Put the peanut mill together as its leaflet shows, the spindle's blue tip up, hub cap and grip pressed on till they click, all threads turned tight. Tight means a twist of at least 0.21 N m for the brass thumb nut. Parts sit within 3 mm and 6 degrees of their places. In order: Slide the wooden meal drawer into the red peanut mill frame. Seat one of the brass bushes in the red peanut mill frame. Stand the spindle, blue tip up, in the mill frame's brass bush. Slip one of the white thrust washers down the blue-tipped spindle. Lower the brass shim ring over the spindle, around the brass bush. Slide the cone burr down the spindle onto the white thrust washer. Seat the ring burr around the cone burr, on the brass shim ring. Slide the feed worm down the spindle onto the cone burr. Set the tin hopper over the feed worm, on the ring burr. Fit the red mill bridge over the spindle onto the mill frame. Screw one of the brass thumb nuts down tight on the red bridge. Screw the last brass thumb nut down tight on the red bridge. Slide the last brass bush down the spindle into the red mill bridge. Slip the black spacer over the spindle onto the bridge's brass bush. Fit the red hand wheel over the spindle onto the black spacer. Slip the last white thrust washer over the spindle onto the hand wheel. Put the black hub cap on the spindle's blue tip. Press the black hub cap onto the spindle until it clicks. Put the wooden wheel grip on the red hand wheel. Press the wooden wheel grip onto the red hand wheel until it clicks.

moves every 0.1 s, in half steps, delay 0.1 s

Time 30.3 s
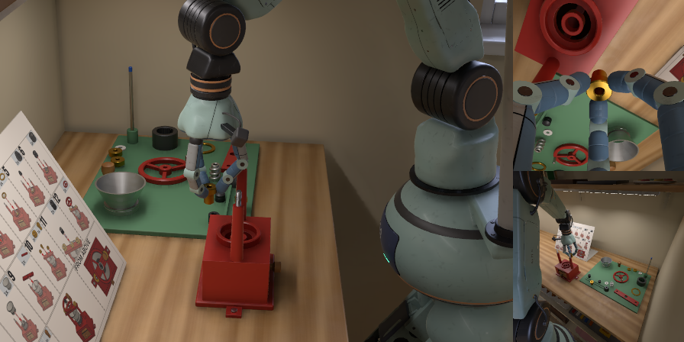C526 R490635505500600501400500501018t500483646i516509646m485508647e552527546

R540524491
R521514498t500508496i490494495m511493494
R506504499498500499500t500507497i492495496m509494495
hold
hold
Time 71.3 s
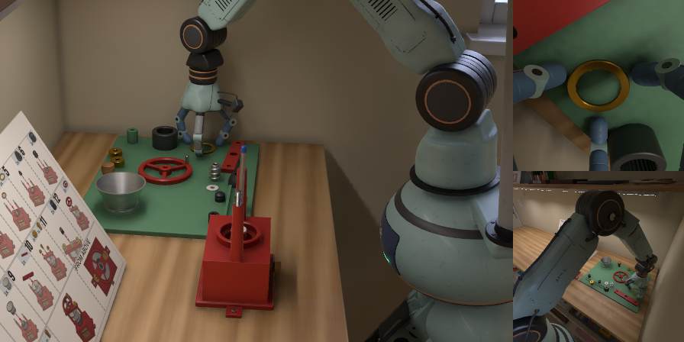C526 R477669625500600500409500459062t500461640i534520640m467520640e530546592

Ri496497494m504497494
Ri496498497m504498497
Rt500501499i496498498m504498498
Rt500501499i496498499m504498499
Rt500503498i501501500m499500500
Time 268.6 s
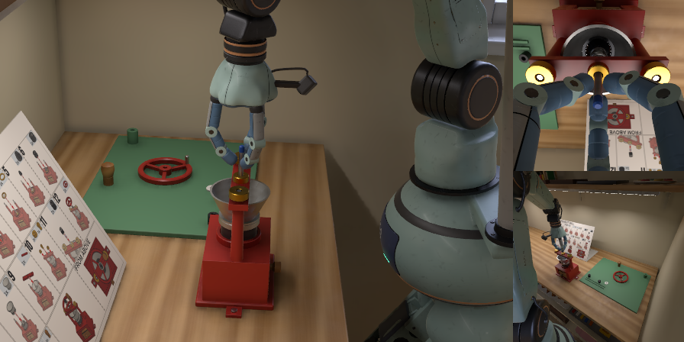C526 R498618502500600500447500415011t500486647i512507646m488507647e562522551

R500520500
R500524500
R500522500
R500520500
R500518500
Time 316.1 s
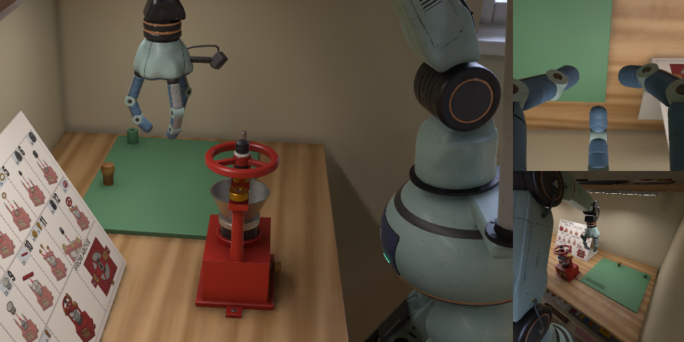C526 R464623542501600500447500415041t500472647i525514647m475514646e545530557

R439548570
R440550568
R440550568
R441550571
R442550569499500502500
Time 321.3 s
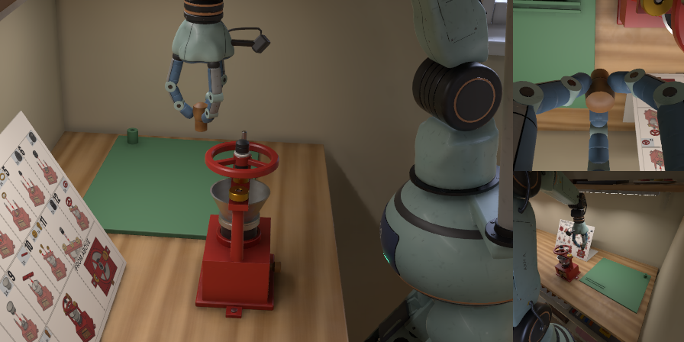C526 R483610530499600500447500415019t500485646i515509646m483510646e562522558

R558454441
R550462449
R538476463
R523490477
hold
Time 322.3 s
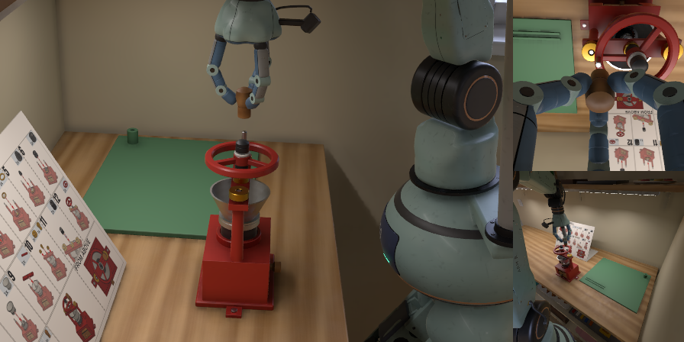C526 R499598515500600500447500415019t500485646i515509646m483510646e571519559

R504532505499500502500
R502522501
R500516500
R498516499
R498516499
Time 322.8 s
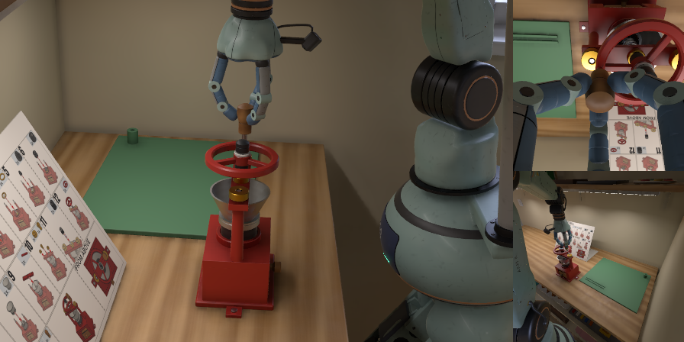C526 R499606515499600499447499415019t500485646i515509646m483510646e571519559

R498516499
R498510499
hold
hold
hold
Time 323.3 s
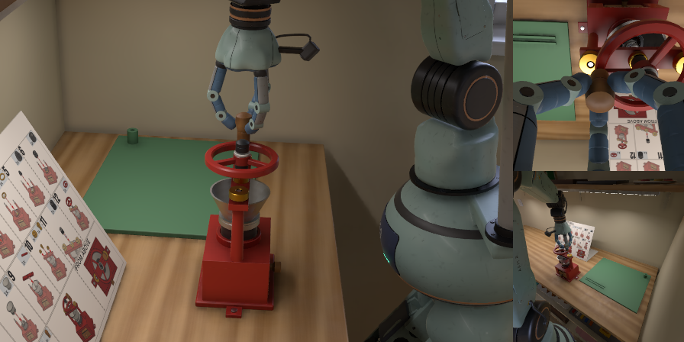C526 R499609515499600500447499415019t500485646i515509646m483510646e570519559

hold
hold
hold
Rt500513493i482491490m517490490
Rt500506497i492496496m508495496
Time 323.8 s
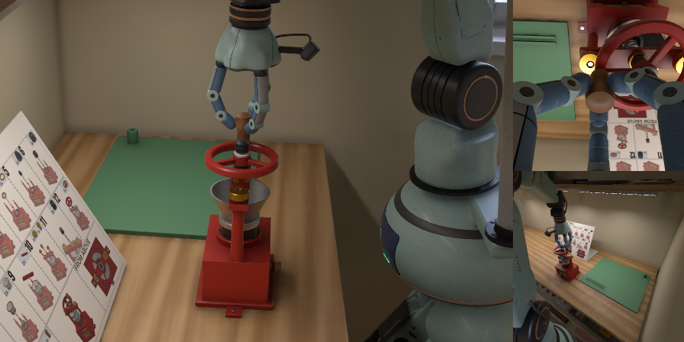C526 R499609515499600499447499415019t500485646i515509646m483510646e570519559

Rt500499500i501500500m499500500
Rt500498500i502501500m498501500
Rt500496500i504502500m497502500
Rt500496500m497502500
hold
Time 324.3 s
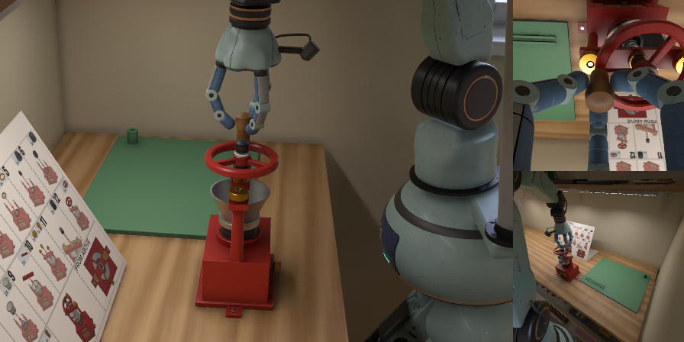C526 R499609515499600499447499415026t500481646i518511646m480512646e570519559

Rt500497500i502501500m501500500
Rt500497500m501500500
R498488499
R498470499
R498464499501500498500m499500500
R498466499
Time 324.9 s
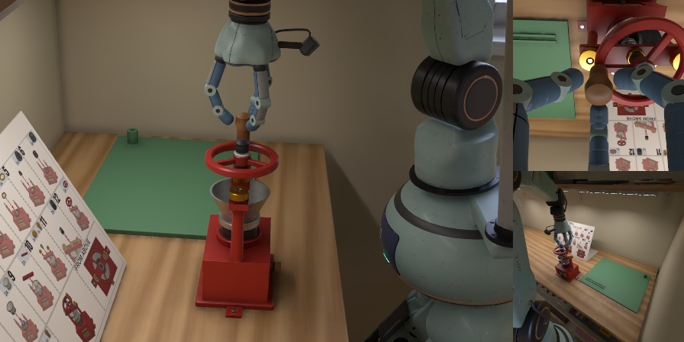C526 R498605515499600500447499415032t500476646i520512646m479512646e571519559

R498480499
R498492499
hold
hold
Rt500503501i497498501m503498501
Rt500514500i490494501m510494501
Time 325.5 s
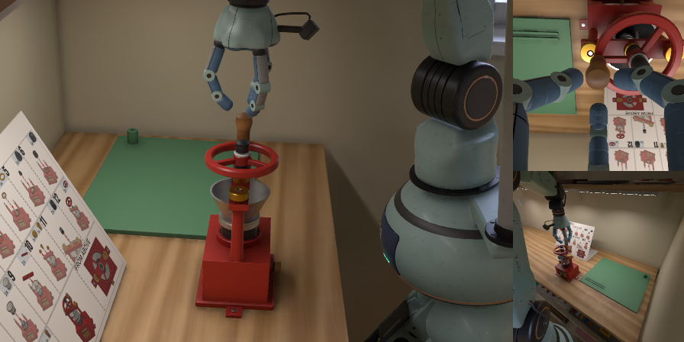C526 R498601515500600500447500415032t500476646i520512646m479512646e571519559

Ri489494501m511494501
Ri491495500m510494500
Rt500503500i495497499m506496499
Rm503498499
hold
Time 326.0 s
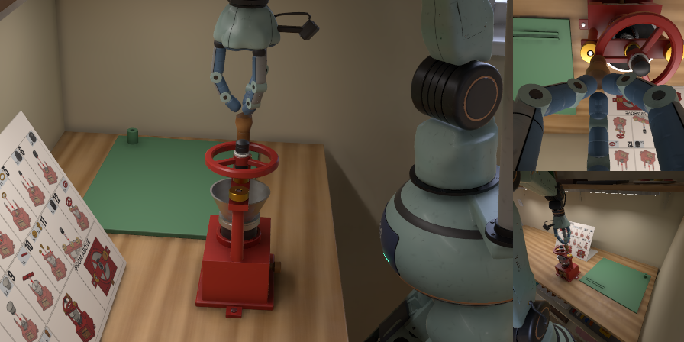C526 R498601515499600500447500415006t500490646i510506647m490506647e571519559

hold
hold
R500508503
R501518506
R500520507
R501518506
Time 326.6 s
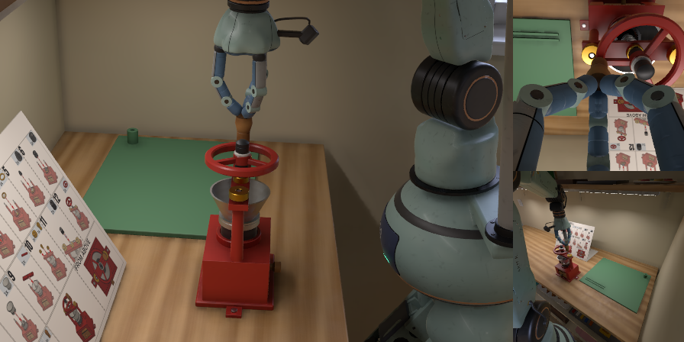C526 R498603515500600500447500415004t500490647i509505647m491505647e571519559

R501520506
R501526506501500498500i499500501m501501500
R500532507t500501500m502501500
R500536507i499500502
Rm503502501
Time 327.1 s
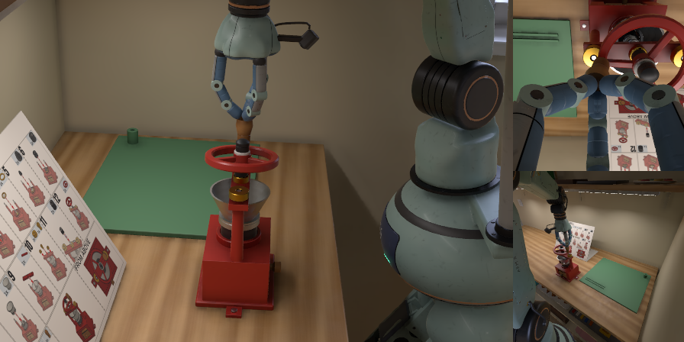C526 R498605516499600499447498415004t500490647i509505646m491504646e571519559

R499534504t500502500m504503501
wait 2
R499522502t500500499m501501500
R498510499m502501500
R499500494t500499498
R499488494t500499500m503502500
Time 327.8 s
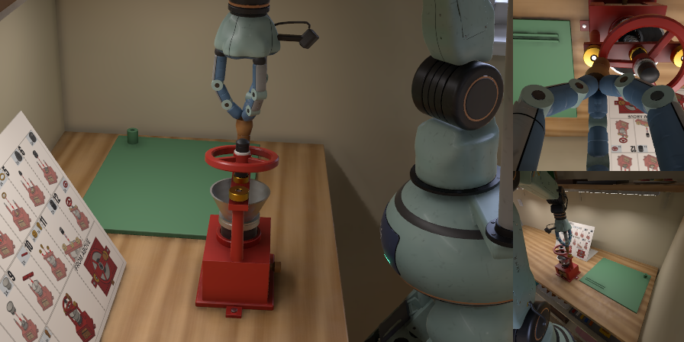C526 R498604516500600499447499415003t500490646i508505647m491505647e570519559

R499472494m503501499
R499460494t500500501m501500500
R500460497m499499500
R500468500
R500482500m499499500
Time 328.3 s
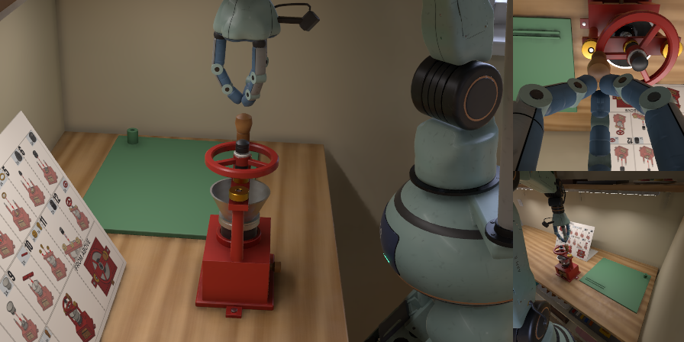C526 R498597515500600500447500415003t500490647i508505648m493506647e571519559

R500494500
hold
hold
R503478500t500489500i510506499m490506500
R508454499t500477500i520512499m480511500
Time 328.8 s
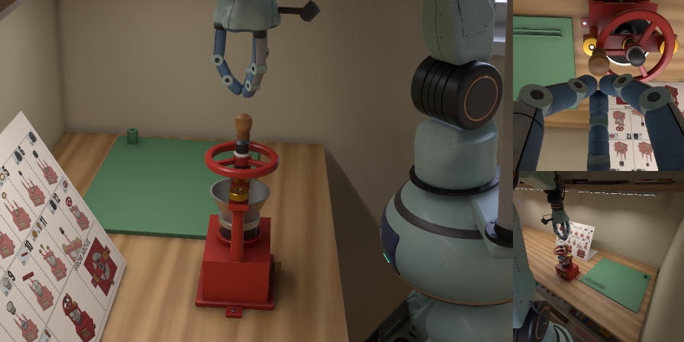C526 R498594515500600500447500415004t500490647i508505648m492505647e572519559

R533444498t500468500i529517499m471516500
R558448497t500476500m477513500
R578460496
R586472496
R583478497
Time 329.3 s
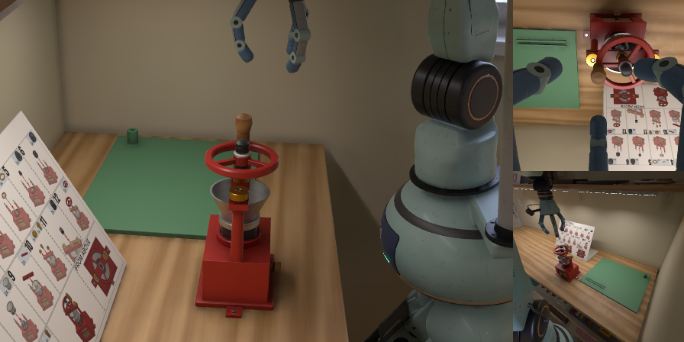C526 R512581514499600500447500415071t500456647i537522647m462522647e580517565

R576482497i501500500
R556488497
R538492497
R518496498
hold
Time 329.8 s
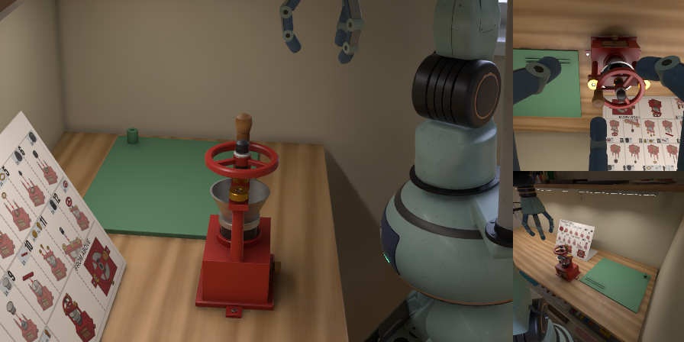C526 R528577513500600500447500415073t500455647i538522647m461522647e589517575

hold
hold
hold
hold
hold
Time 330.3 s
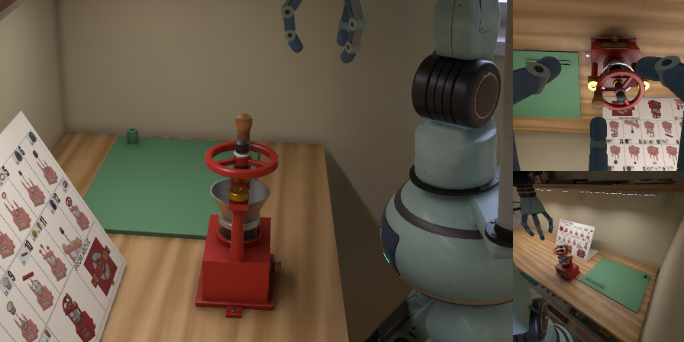C526 R528577513500600500447500415073t500455647i538522647m461522647e589517575

hold
hold
hold
hold
hold
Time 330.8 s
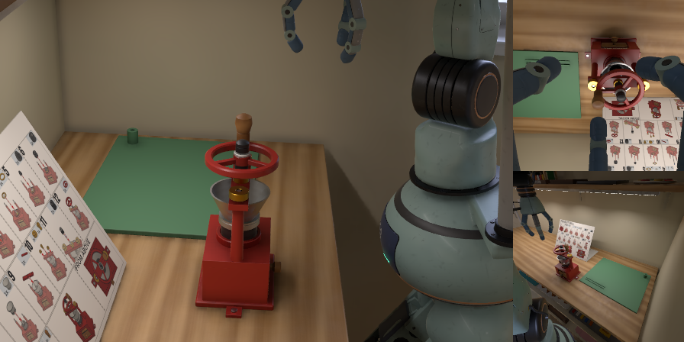C526 R528577513500600500447500415073t500455647i538522647m461522647e589517575

done
